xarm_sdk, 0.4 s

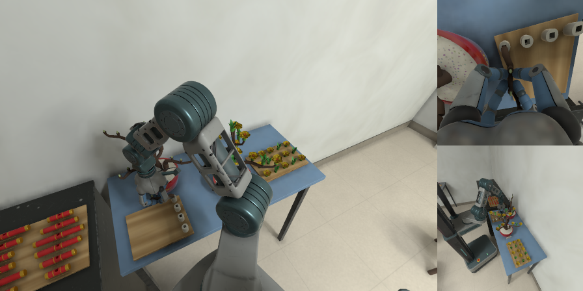R 484 -45 74, 0 0 -100, -21 98 0, 16, tips 0 -17 156, 18 0 157, 0 18 156, -17 0 156. Base. Head -45 44. Camera -2 105 789, 51 -51 -69, -71 -71 0
arm.set_servo_cartesian([484.2, -44.5, 74.4, -180.0, -0.2, -167.6])
arm.set_gripper_position(84)
arm.move_thumb(0.0, -17.0, 156.4)
arm.move_index(18.3, 0.0, 157.1)
arm.move_middle(0.0, 17.9, 156.4)
arm.move_ring(-16.7, 0.0, 156.4)
base.move(0.0, 0.0, 0.0)
head.move(-45.1, 44.0)

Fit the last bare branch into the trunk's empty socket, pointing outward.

arm.set_servo_cartesian([484.3, -44.5, 99.7, -180.0, -0.1, -167.8])
arm.set_gripper_position(7)
arm.move_thumb(0.0, -3.8, 149.6)
arm.move_index(-4.5, 0.0, 144.7)
arm.move_middle(0.0, -1.8, 145.3)
arm.move_ring(3.3, 0.0, 145.4)
